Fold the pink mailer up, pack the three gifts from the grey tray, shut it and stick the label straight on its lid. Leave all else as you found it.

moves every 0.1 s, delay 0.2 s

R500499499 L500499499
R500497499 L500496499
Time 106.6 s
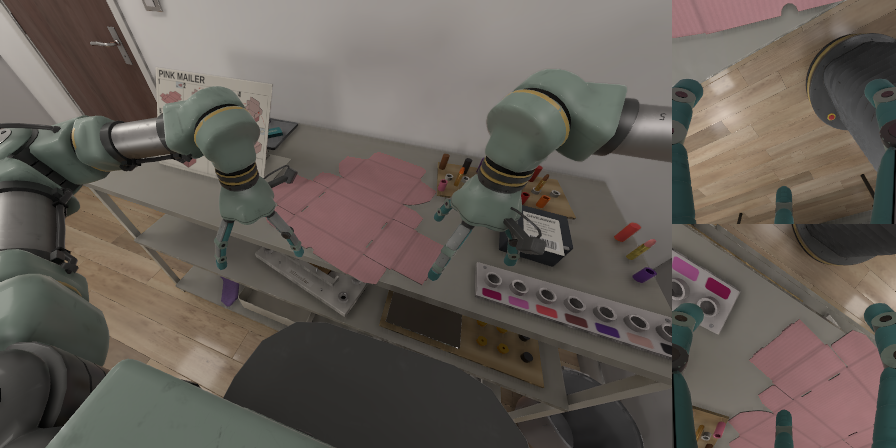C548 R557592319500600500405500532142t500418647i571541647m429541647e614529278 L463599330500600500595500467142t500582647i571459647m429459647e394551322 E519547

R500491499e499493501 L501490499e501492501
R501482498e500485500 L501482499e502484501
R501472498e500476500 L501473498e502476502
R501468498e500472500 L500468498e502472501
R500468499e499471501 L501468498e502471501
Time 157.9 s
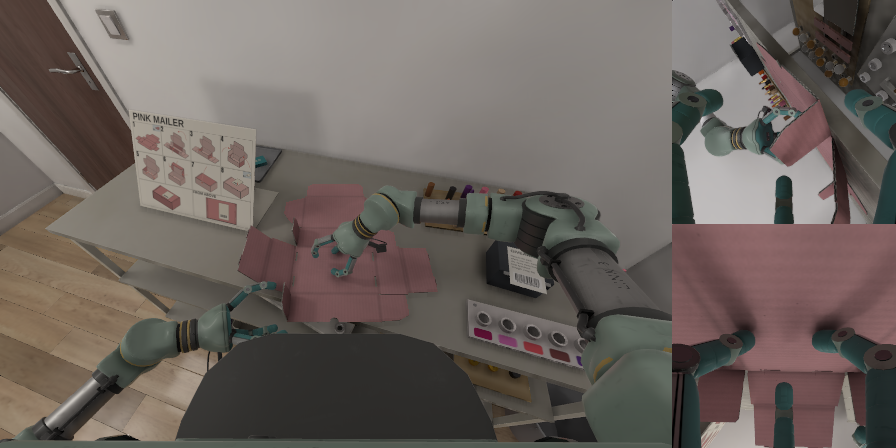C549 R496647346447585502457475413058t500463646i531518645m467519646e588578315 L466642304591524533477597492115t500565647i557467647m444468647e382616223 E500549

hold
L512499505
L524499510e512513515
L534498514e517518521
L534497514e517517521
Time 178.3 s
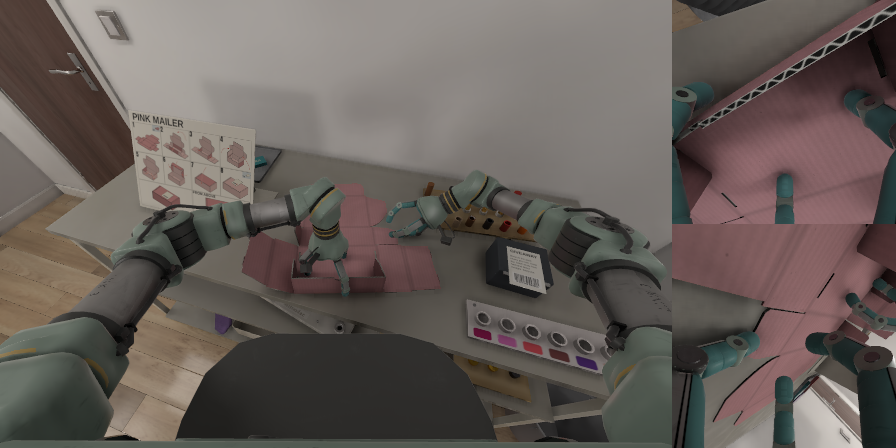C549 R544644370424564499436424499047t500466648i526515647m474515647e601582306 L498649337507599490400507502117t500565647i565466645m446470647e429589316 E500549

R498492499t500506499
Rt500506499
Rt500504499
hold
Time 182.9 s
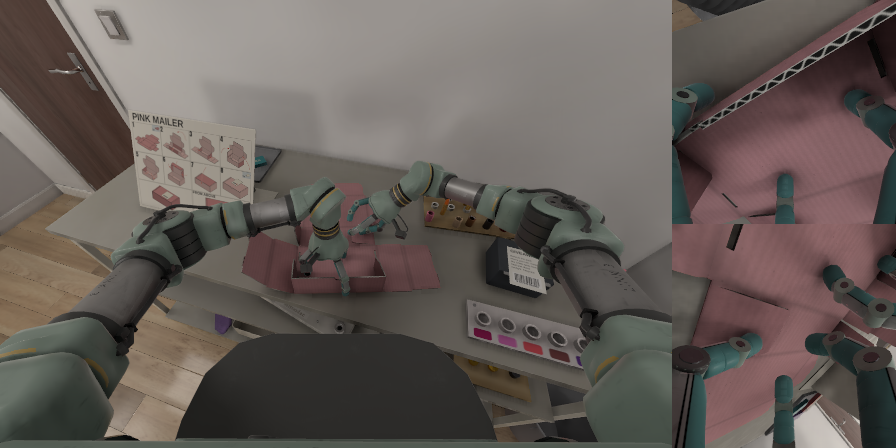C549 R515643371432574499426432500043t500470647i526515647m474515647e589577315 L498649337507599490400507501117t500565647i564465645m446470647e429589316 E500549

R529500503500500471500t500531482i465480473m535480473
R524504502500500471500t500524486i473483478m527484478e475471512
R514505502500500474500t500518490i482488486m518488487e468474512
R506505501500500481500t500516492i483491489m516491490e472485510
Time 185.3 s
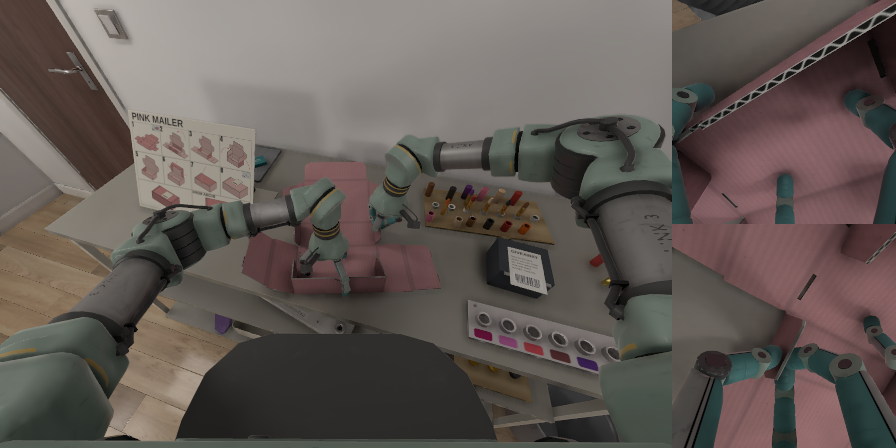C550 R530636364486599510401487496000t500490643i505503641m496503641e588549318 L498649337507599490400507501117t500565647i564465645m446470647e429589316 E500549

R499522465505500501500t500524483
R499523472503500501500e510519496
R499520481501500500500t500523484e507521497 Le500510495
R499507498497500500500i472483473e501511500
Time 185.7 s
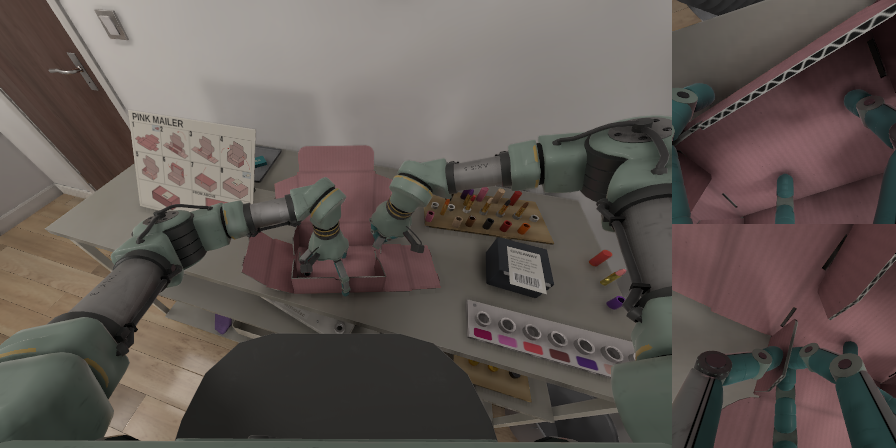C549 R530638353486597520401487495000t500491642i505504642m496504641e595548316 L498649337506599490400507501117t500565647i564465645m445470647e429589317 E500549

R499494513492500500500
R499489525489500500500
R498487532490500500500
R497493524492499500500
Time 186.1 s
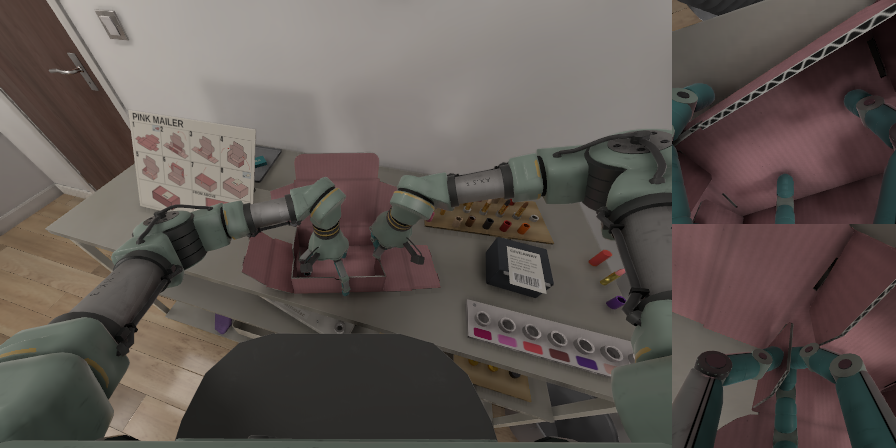C549 R530640351486597520401487495000t500491642i506504642m497504641e596551315 L498649338507599490400507501117t500565647i564465645m445470647e429589317 E500549

hold
Rm526483475
hold
R499502500500500501500
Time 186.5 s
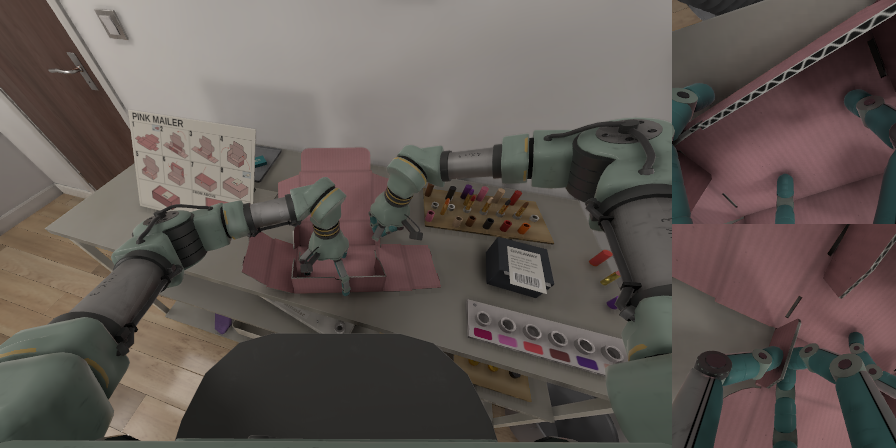C549 R530636359487598511401487496000t500491642i505504642m496504641e591549317 L498649337507599490400507501117t500565647i564465645m445470647e429589316 E500549

Rt500518488i478487481m521487482
Rt500506497i492495495m508495495
Rt500499500i501500500m499500500
Rt500498500i501501500m498501500
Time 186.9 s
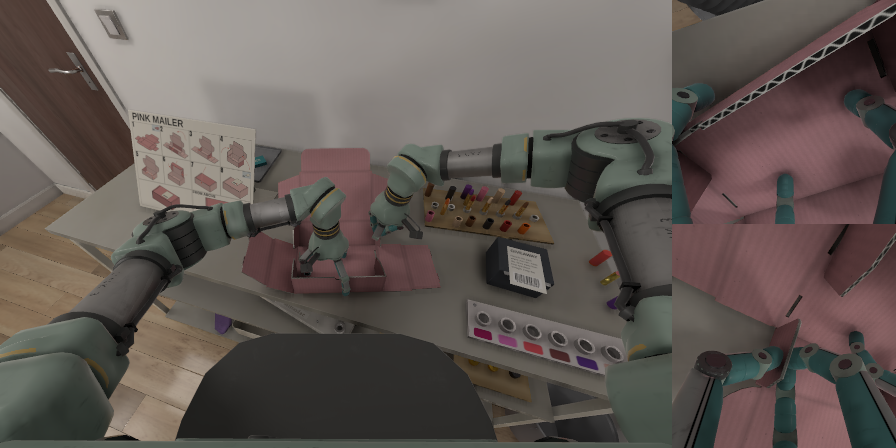C549 R530636359486598511401486496000t500491642i505504642m496504641e591549317 L498649337506599490400507501117t500565647i564465645m445470647e429589316 E500549

Rt500497500i502501500m498501500
Rt500497500i503501500m497501500
Rt500491502i508504502m492504502
Rt500490503i509505503m490504503
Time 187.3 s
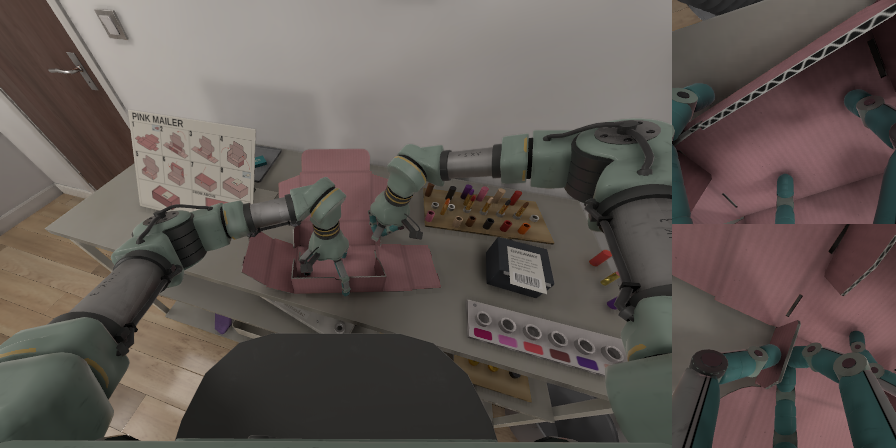C549 R530636359486598511401486496005t500488643i508506643m493506642e591550317 L498649337507599490400507501117t500565647i564465645m445470647e429589316 E500549

Rt500493503i509505503m491504504
Ri506503502m493503503
Rt500499501
Ri502501501
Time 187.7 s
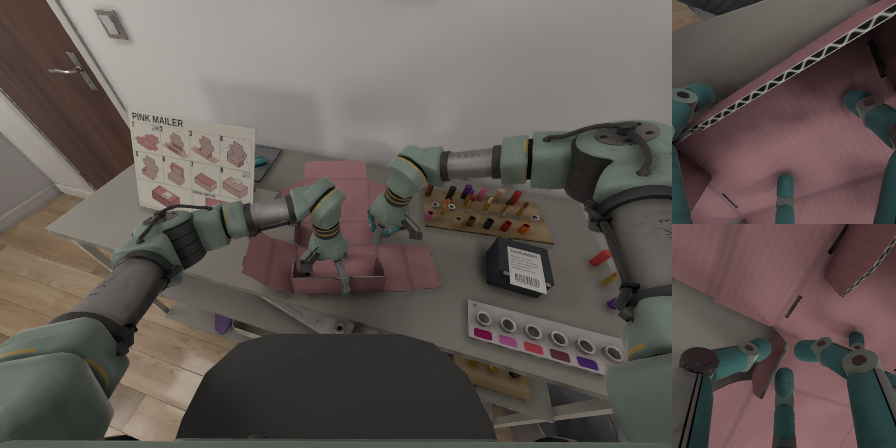C549 R530636359486598511401486496025t500478646i517510646m483510645e591550317 L498649337506599490400507501117t500565647i564465645m445470647e429589316 E500549

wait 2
R499499502499500500500
R499498512494500499500t500505498i494496498m505497498
R497495521488500500500t500508497i491494496m509495496
R498485521489500503500t500505498i494496497m506496497
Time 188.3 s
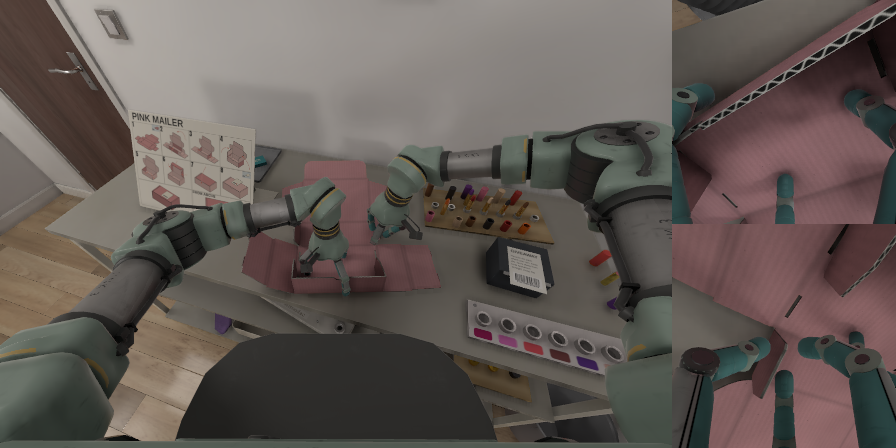C549 R530636359486598510401486496029t500478647i519511647m481511646e591550317 L498649337506599490400507501117t500565647i564465645m445470647e429589316 E500549

R500475514493500506500t500496501i503502501m497501501
R504469508498500509500t500489502i511507503m489506503
R508471506500500511500t500492502i509505503m491505503
R511481507500500514500t500490501i511506501m490506501
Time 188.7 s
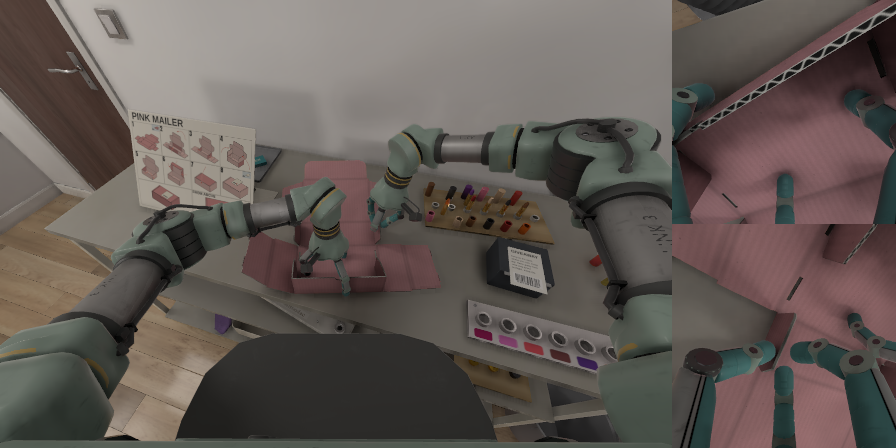C550 R530631365482598499402482498020t500481645i515508645m485508644e586550319 L498649337506599490400507501117t500565647i564465645m445470647e430589316 E500549

R513491508499500516500t500496500i505502500m496503500
R514499509499500518500t500491500i508505500m492505500
R515501510499500519500t500497500i503502500m496502500
R515503510500500520500t500492500i508505500m492504500
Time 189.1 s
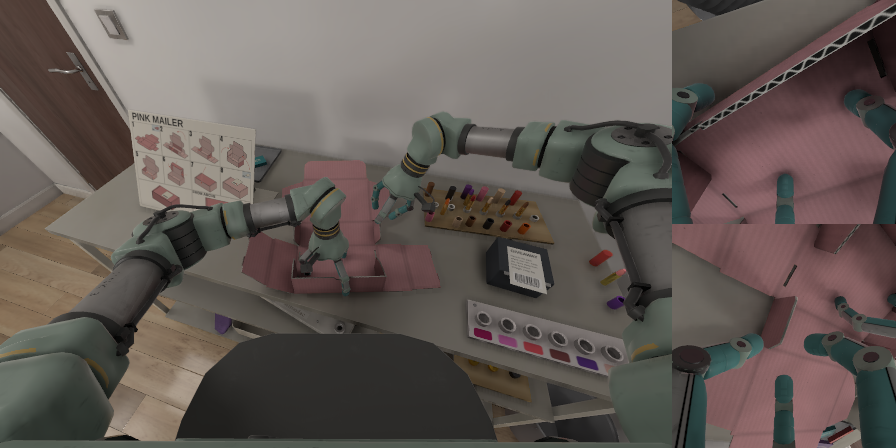C549 R533625368466594499406466498042t500470646i525514646m475514646e594550316 L498649337506599490400507501117t500565647i564465645m445470647e429589316 E500549

R514503509500500520500t500497500i503502500m496502500
R512506507500500519500t500491500i508504500m492505500
R509509506501499518500t500496500i503502500m497502500
R507512505504497517500t500491500i508504500m493504500
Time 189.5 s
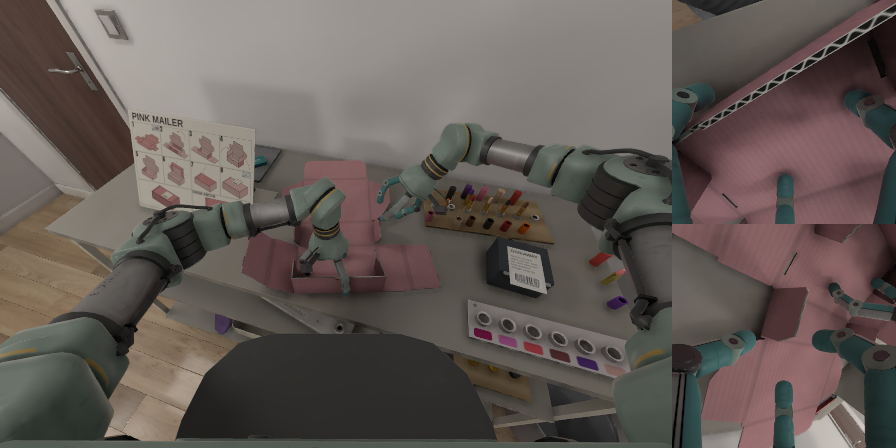C549 R537625371445584498416445498057t500463647i532518647m468518646e601559312 L498649337506599490400507501117t500565647i564465645m445470647e429589316 E500549

R503514505507494516500t500497500i503502500m497502500
R501516504509492515500t500492500i508505500m492505500
R498518503510492515500t500497500i503502500m496502500
R497519502510492515500t500491500i508505500m492504500
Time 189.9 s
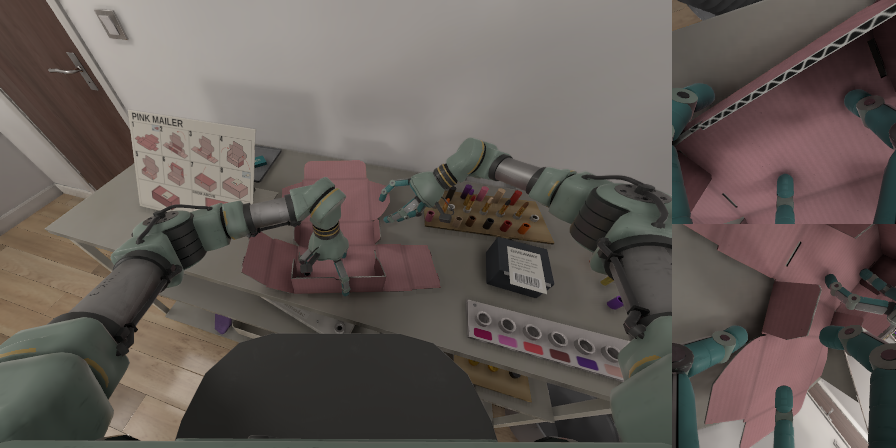C549 R539629373429571499429430491071t500456647i538522647m462522646e603568309 L498649337506599491400507501117t500565647i564465645m445470647e429589316 E500549

R495519501510492515500t500497500i503502500m497502500
R492517500509492514500t500491500i508505500m492505500
R486514499508493512500t500497500i503502500m497502500
R476508499506495509500t500491500i508504500m492504500
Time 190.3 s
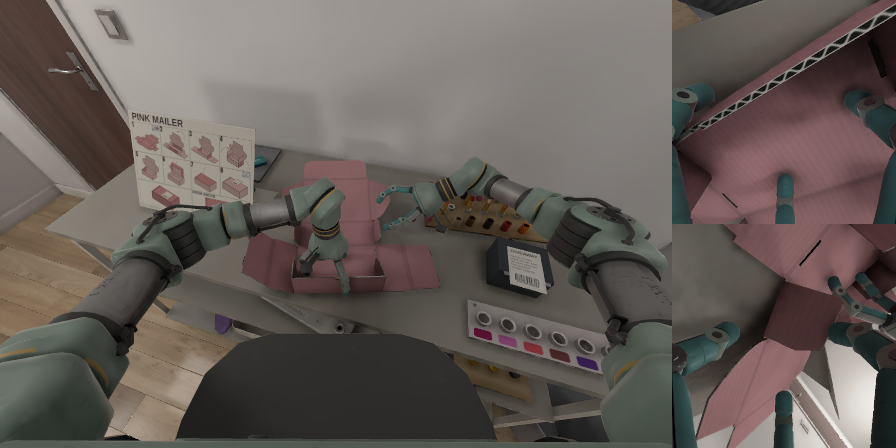C549 R538635373418557499444420476086t500449647i544526647m456525646e600579308 L498649337506599491400507501117t500565647i564465645m445470647e429589316 E500549

R466501498503498506500t500496500i504502500m497502500
R458497497501499504500t500491500i508504500m492504500
R458494496t500498500i503502500m497502500
R470491494503498502500t500492500i507505500m492505500
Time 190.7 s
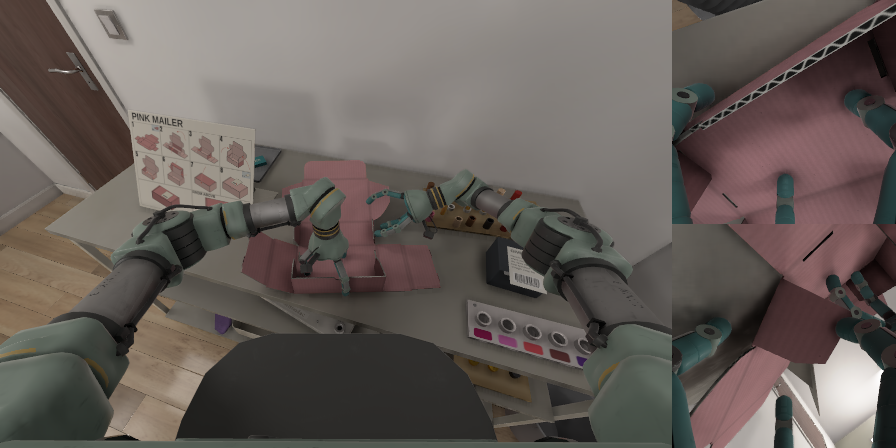C549 R530638373412548498455417468101t500441647i551529647m450529647e593585309 L498649337507599490400507501117t500565647i564465645m445470647e429589316 E500549

R485486491507497503500t500498500i502501500m498501500
R498482486511495504500t500490500i508505500m492504500
R501480481512494506500t500498500i502501500m498501500
R502481478513494506500t500490500i508505500m492505500
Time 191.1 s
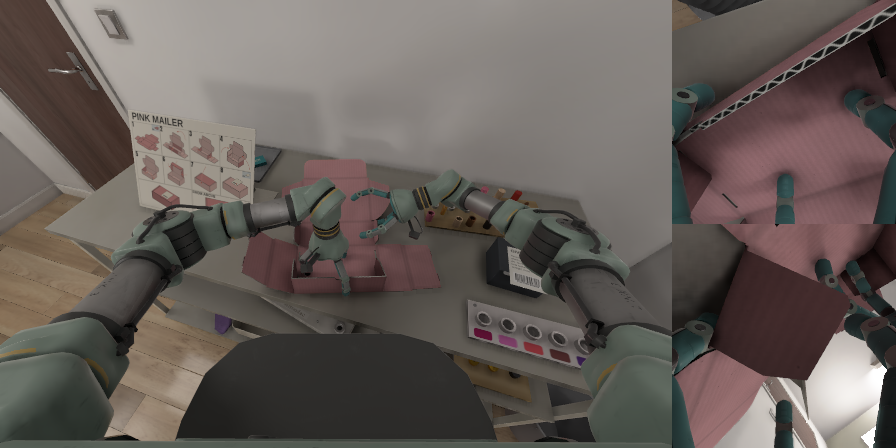C550 R521635371411546498458417464115t500433647i556533647m444533647e593586309 L498649337506599490400507501117t500565647i564465645m445470647e429589316 E500549

R503482476513494506500t500498500i502501500m498502500
R503485475512495506500t500491499i508505500m492505500
R503487474511495506500t500498499i503501499m497501499
R502490475510496505500t500492498i508504499m492504499
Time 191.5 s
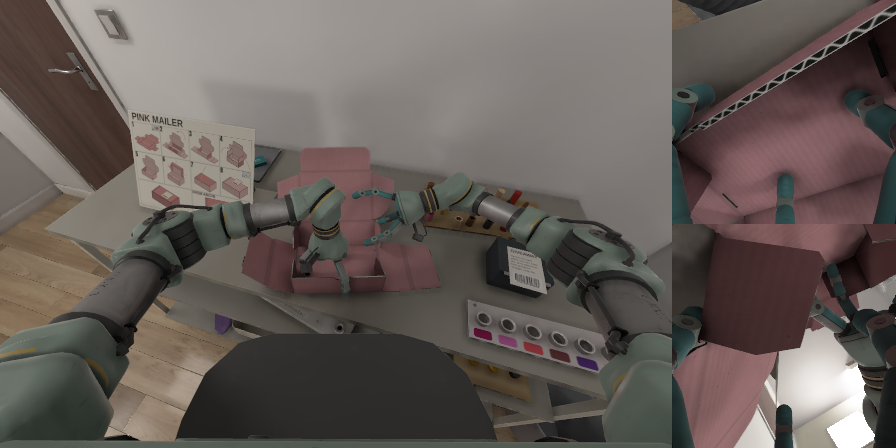C550 R522628363408540498467421448132t500423646i563536647m437536647e602587303 L498649337507599490400507501117t500565647i564465645m445470647e429589316 E500549

R502493477509496504500t500498500i503501500m497501500
R500495479507497503500t500495498i508505497m492505497
R500496482505498503500t500504502i501501500m499501500
R498498483505498503500t500498498i507505496m493505496
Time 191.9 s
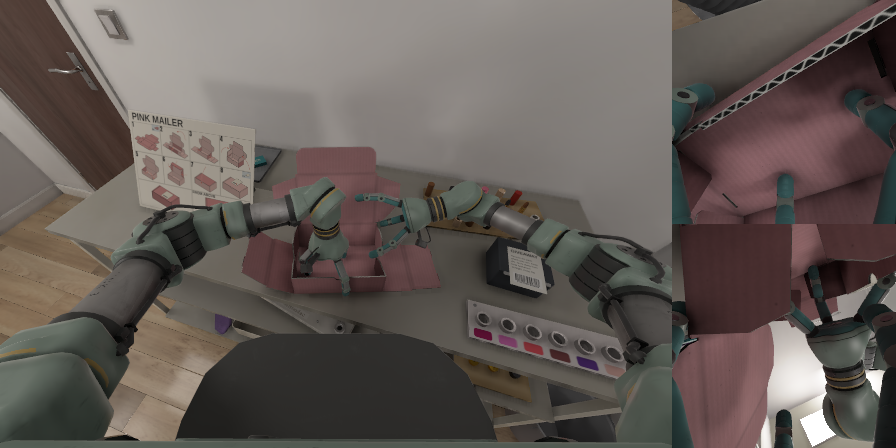C550 R522625355406535498474427437142t500413644i570540647m430540646e609588297 L498649337507599490400507501117t500565647i564465645m445470647e429589316 E500549

R498499485504498503500t500506503i501500500m499500500
R496499487504498502500t500499498i507504495m493504495
R496500489503499501500t500506503i501500499m499500499
R494500489503499500500t500498498i508505494m492505494
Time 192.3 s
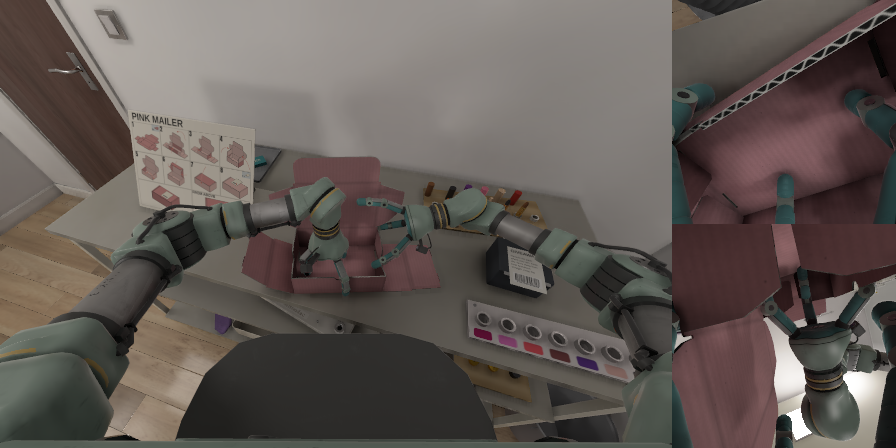C550 R522624350405531498478430432142t500410642i575543644m425543644e613590292 L498649337507599490400507501117t500565647i564465645m445470647e429589316 E500549

R495502490504498500500t500504502i503502498m497502498
R495505488509497500500t500496496i509505493m491505493
R497510486513495501500t500497496i507504494m493504494
R499513485517494501500t500497497
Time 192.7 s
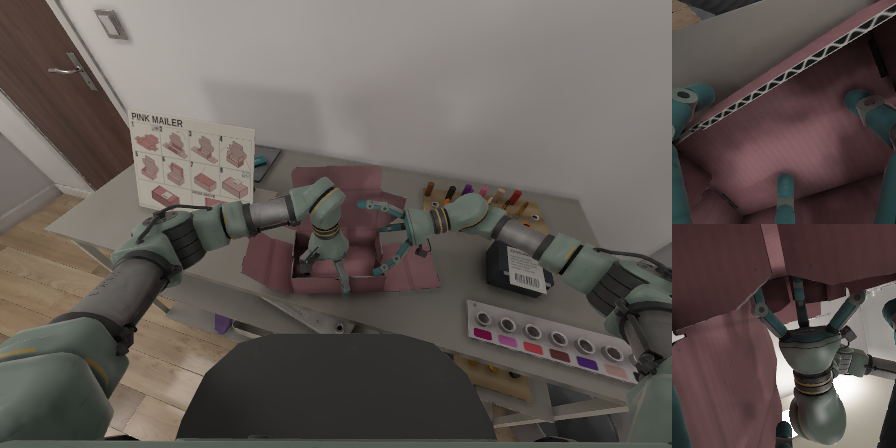C549 R521624347405531498480434427142t500406639i580546640m420546640e614591290 L498649337507599490400507501117t500565647i564465645m445470647e429589316 E500549

R502515488517494501500t500501501i498499501m501500500
R502513493512496500500t500508505i488493507m511494507
R502509498t500519510i473484513m526485513
R501507502500499500500t500532512i458476512m542476512
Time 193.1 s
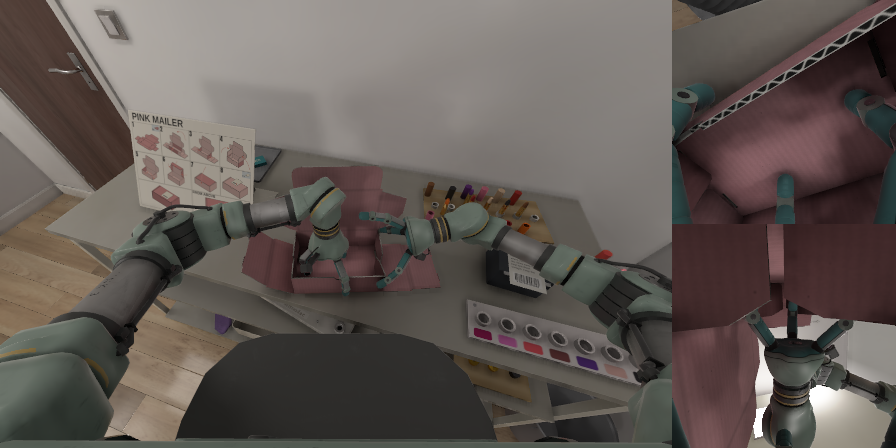C549 R522628343405531499485451414142t500401635i585549636m415549636e615594287 L498649337506599490400507501117t500565647i564465645m445470647e429589316 E500549

R500507504t500531511i461475510m539477508
R499506503t500522508i475476509m519489503
Rt500512505i488478507m494503500
Rt499504502i498482505m477513497
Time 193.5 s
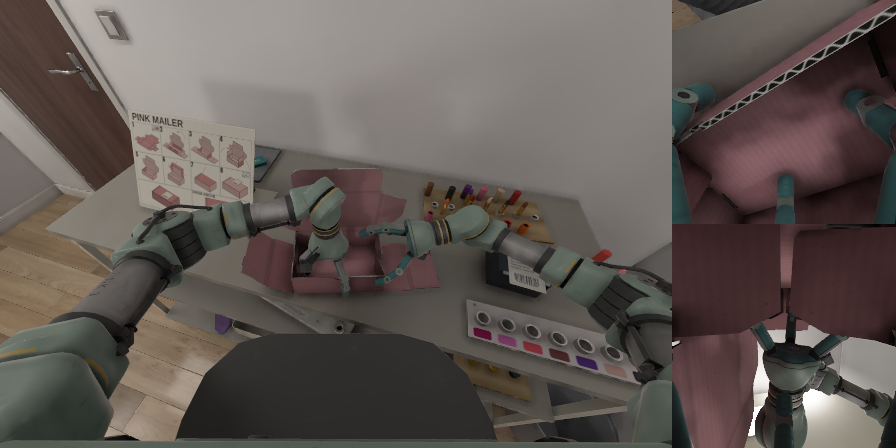C549 R523630344405531499486455412136t500410640i571551641m456526649e615595287 L498649338506599491400507501117t500565647i563465645m445470647e429589317 E500549

Rt499502501i503485503m474515495
Rt499500500i504488502m479512493
Rt499499500i504492501m484509493 L497514497
Rt499499500i503494501m489507494 L498508499497497500500
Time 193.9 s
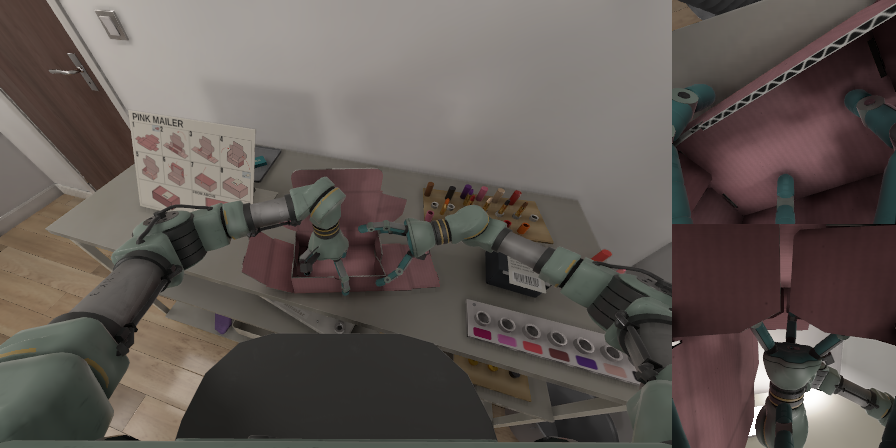C549 R523629344405531499486454412142t500407638i576550640m435538647e615595287 L498649338506599490400507501117t500565647i563465645m445470647e429589317 E500549

Rt499499500i503495500m492505496 L498501500497496500500
Rt499500500i503496500m494503497 L499487498498496500500
Rm496502498 L501471494500498501500
Rt500501500i502498500 L503457492502499502500t500499500m498499500
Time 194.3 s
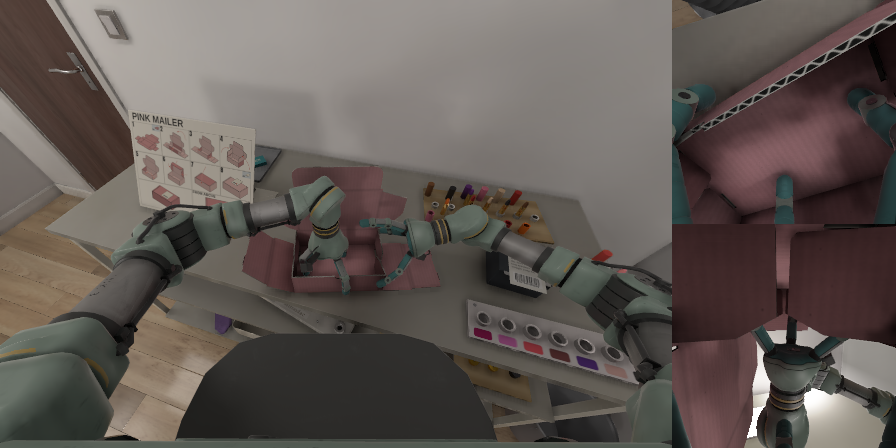C550 R523630344405531498486453413142t500403637i580549639m422546640e615595287 L498648337507599490400507499120t500568647i562466645m444468647e429589316 E500549

Rt499504502i498494502m502499501 L503450492504500502500t500494500i495502501m503501500
Rt499507504i493491505m507496504 L500447495503500502500t500487500i489506500m509505500
Rt499511506i488488507m512493506 L493445499503500501500i490506500
Rt499515507i483486508m517490507 L476452503503499497500t500492500i491506500m509505500
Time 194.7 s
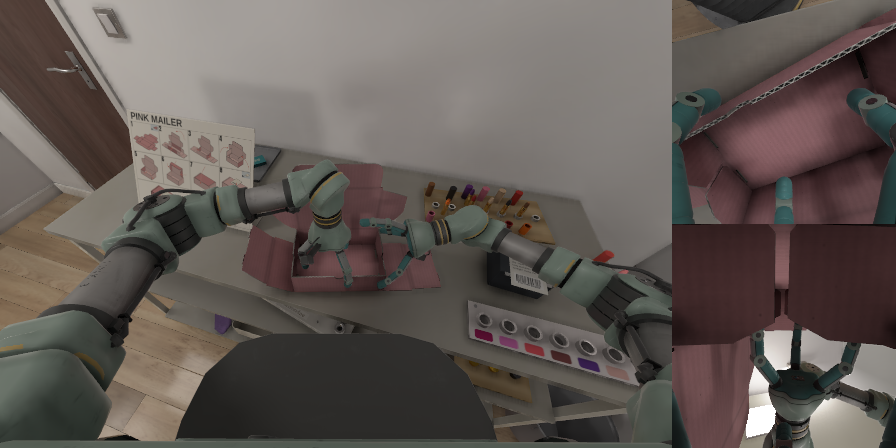C550 R523630343405531498487453413142t500403636i581548639m420546639e615595285 L499635335505600492400505498115t500565647i557467647m443467647e429582318 E500549

Rt499512506i487488507m512493505 L458463505503499492500t500496500i490506500m509505500
Rt499507504i494490505m502499501 L444475505503499488500t500497500i490506500m509506500
Rt499503502i499491503m493504497 L438481505503500486500t500495500i490506500m509506500
Rt499502501i501493502m489506496 L438484506504500487500t500493500i490506500m510506500
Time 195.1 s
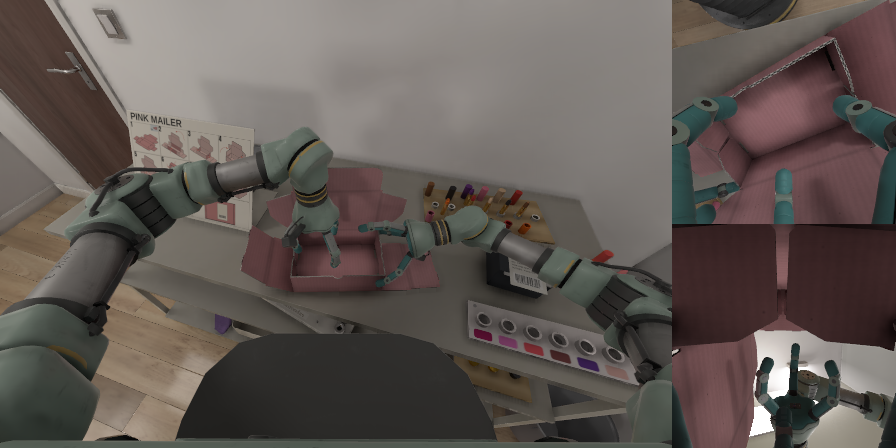C550 R522630343405530498487453413142t500406638i576548640m435537647e614595285 L490619336510599496400510497090t500555647i544474647m455474647e421572319 E500549

Rt499501500i502495501m490506495 L438487506503500486500t500492500i491505500m511506500
Rt499501501i502497500m492505496 L438493506503500484500t500489500i495503500m505503500
Rt499501501m494504497 L437502505501500481500t500488500i496502500m505503500
Rt499500500i502498499m495503497 L437509505501500480500t500496499i494504498m507504498
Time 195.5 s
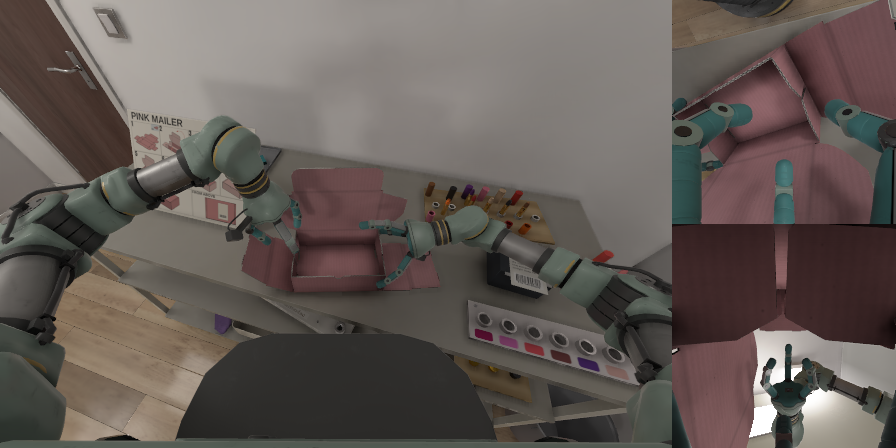C550 R523630343405531498486453413142t500404637i580548639m425543642e615595286 L470614339526597500403526498067t500547647i533481647m466481647e398573308 E500549

L437514504501500481500t500487496i480511493m521512492
Rm497501498 L439519502501500485500t500496499i496502499m505503499
Rt499502502i499496502m500499500 L443523500500500490500t500486497i489506496m511506496
Rt499506503i494493504m505497503 L454521499500500494500t500503502i511494503m489493503
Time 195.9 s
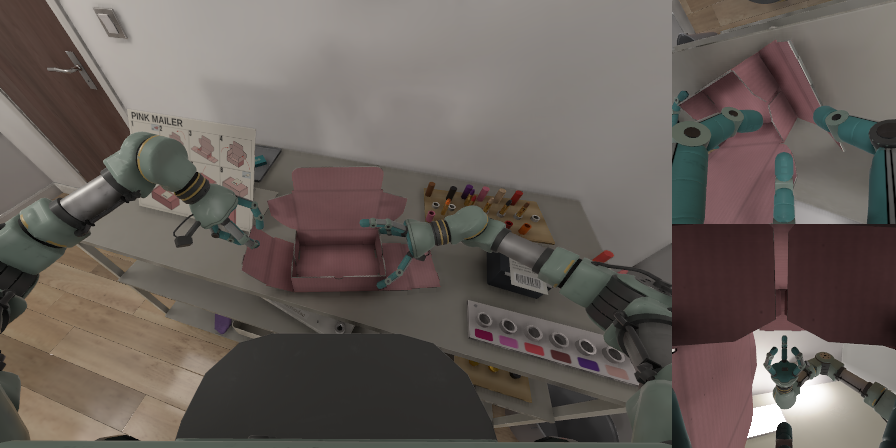C550 R523630343405531498486452413142t500402636i582549638m419547639e615595286 L449617341548588501412548498040t500534645i522488644m479488643e379578289 E500549

Rt499511505i487489507m512493506 L466517499m490494503
Rt499513506i485487508m515492507 L480510499
Rt499510505i488489507m511494505
Rt499507504i492490506m504498502 L498501498500500500500
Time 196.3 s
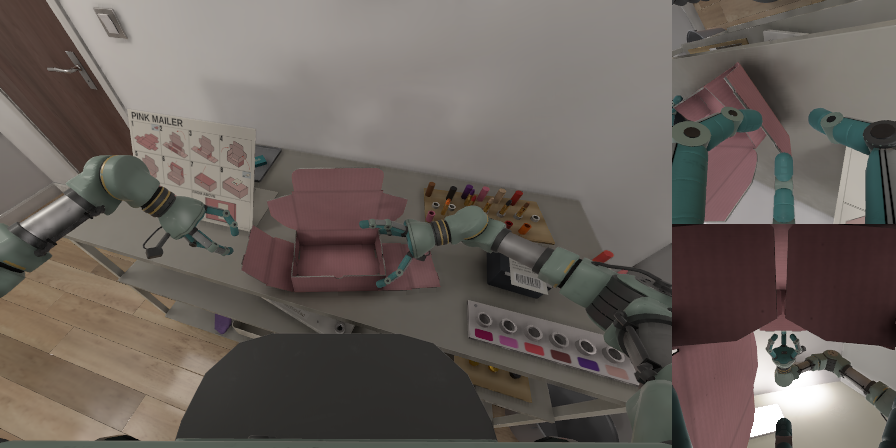C550 R523630343405531498486453413142t500405638i578547640m426543643e615595286 L434624341554584501416554499050t500534646i528484646m472484646e371579278 E500549

Rt499504503i497492504m496502499 L501499498
Rt499502501i500493502m492505496
Rt499501501i501494501m491505496
Rt499501500i502496500m492505495
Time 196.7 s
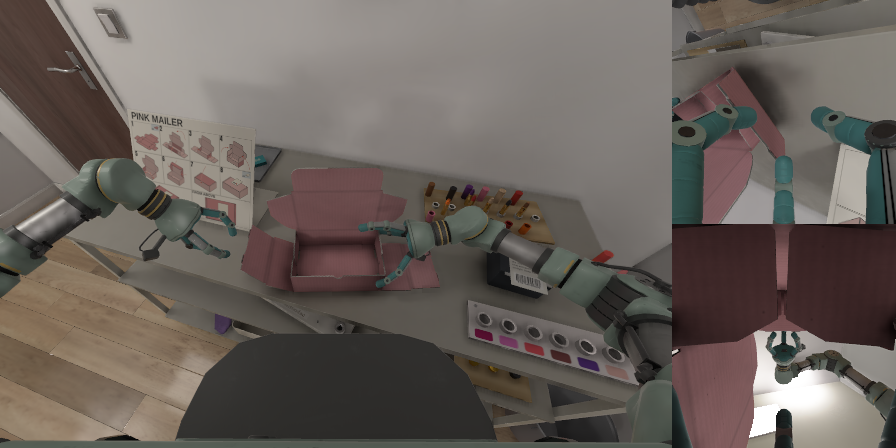C550 R523631343405531498486453413142t500405638i578548640m431540645e615595286 L432625341554584501416554499055t500535646i531482646m470482647e370580276 E500549

Rt499501501i502497500m494504497
Rt499501500i502498500m495503497 L501498499
hold
Rt500501500i501498500m497501498
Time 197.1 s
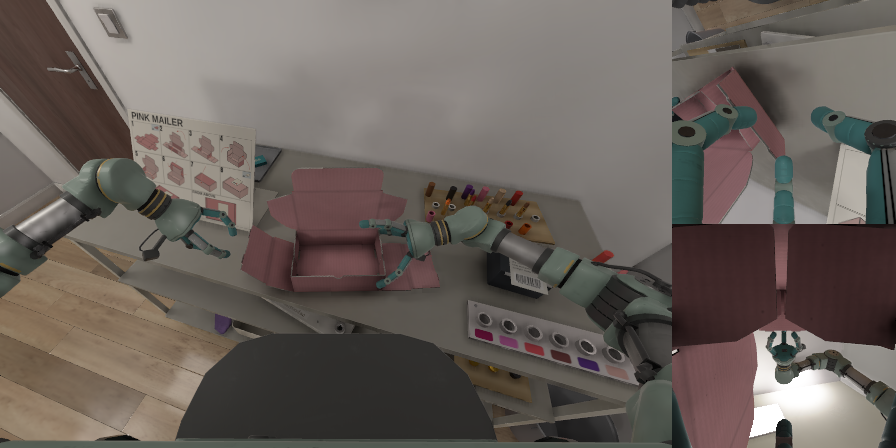C550 R523630343405531498486452413142t500403637i580548639m421546640e615595286 L433625341554584501416554499055t500535646i531482646m470482647e371580276 E500549

Rt499502501i499496501m500499500
Rt499505503i494493504m505497503
Rt499509505i489490507m511494506
Rt499514507i482485509m518490508 L500511501
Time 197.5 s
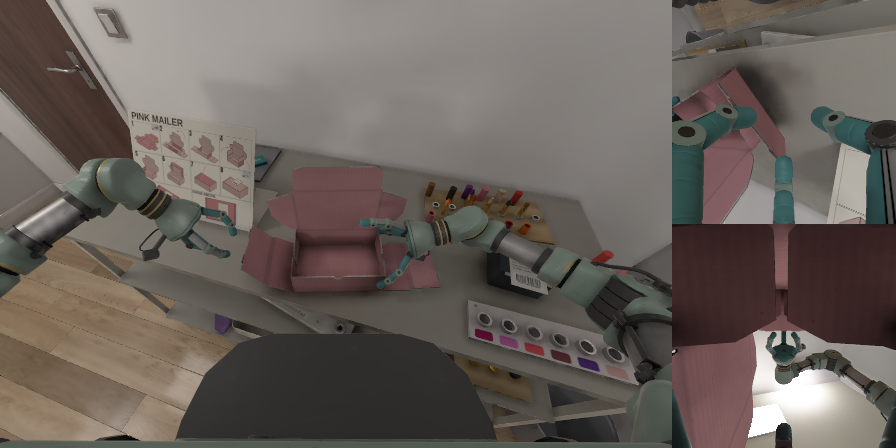C550 R523630343405531498487452413142t500403637i581548639m419546639e615595286 L433625341554584501416554499055t500535646i531482646m470482647e371579277 E500549

Rt499512506i485487508m514492506 L499533504
Rt499508504i492489505m504498501 L510547505500501500500
Rt499505503i497491503m495503498 L529546504
Rt499503502i500493502m490506496 L541524502500501497500
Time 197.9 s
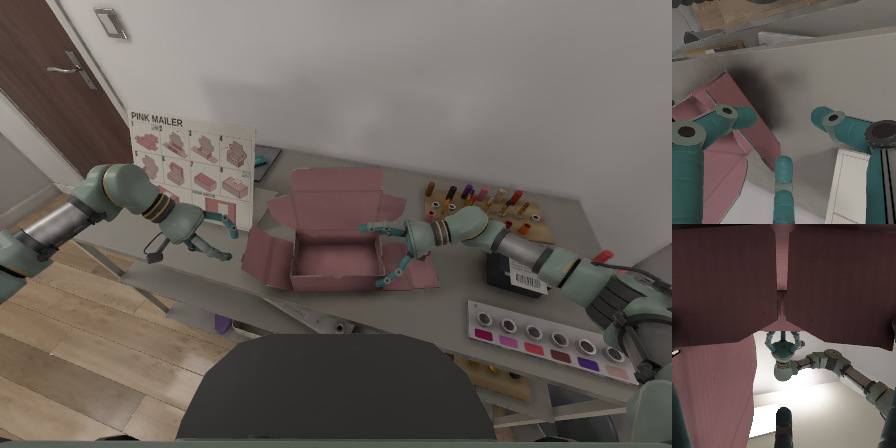C550 R523631343405531498486453413142t500406638i577548641m435537647e615595286 L432631342554584501416554499055t500535646i531482646m469482647e371581277 E500549

Rt499501501i502494501m490506496 L540497500501500493500
Rt499501500i502496500m491505495 L533476500501500489500
Rt499500500i502496500m493504496 L531467499501500486500
Rt499500500i502497500m495503497 L534469499500500485500
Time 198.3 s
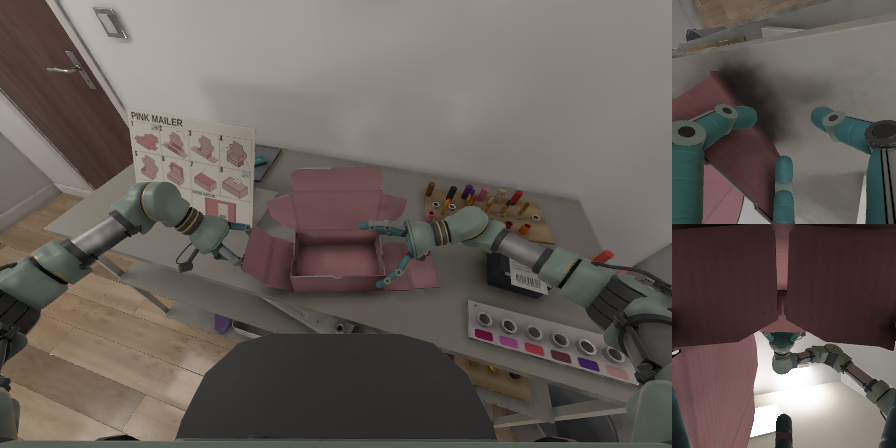C550 R523631343405531498486452413142t500404638i579548640m426543643e615595286 L444638343558581500419558499055t500535646i531482646m469482647e377589280 E500549

Rt499500500i502498500m496502498 L539474500500500485500
L543480500500500487500
Rt499502501i499497501m500501500 L545485500500500489500
Rt499504503i496494503m503498502 L543491499500500495500m500499500
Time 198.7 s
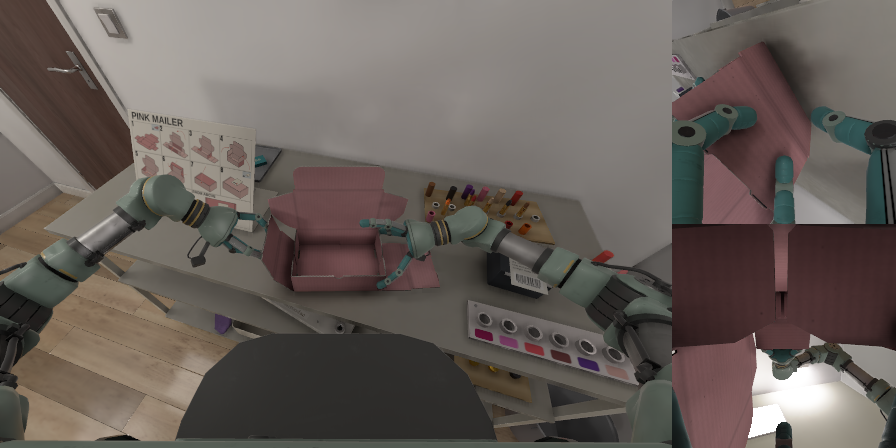C550 R523630343405531498486452413142t500402637i582549638m419546639e615595286 L457628343571570501430571499055t500535646i531482646m469483647e379591281 E500549

Rt499506503i494492504m506497503 L538495500500500503500
Rt499507504i492491505m508495504 L533498500500500515500
Rt499506503i495493504m505497502 L530500499500500526500
Rt499505502 L527503499500500534500m499498500
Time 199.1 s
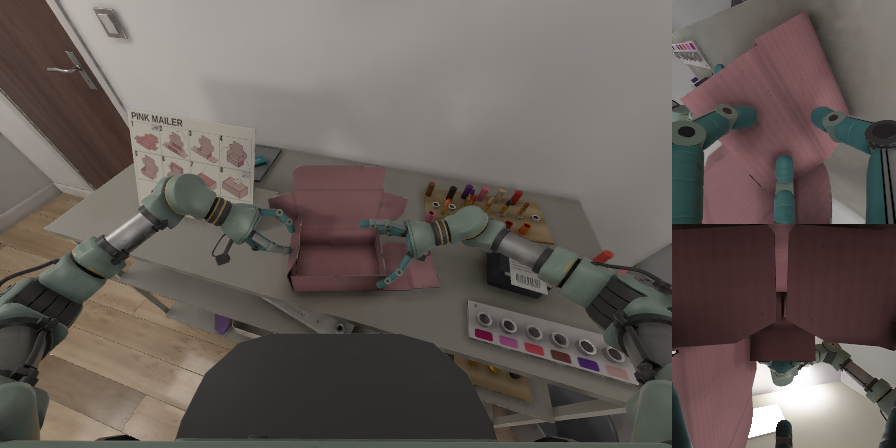C550 R523631343405531498486452413142t500404637i579547639m423545641e615595286 L471625343574567500433574499054t500535646i531482646m470483647e385595286 E500549

Rt499504502i498494503m499501500 L523507499500500537500
Rt499502502i499495502m496502499 L514511501500500531500
Rt499501501i500496501m495503498 L505516502
Rt499501501i501497501m496502498 L496517502500500500500t500495500i496501501m503501501
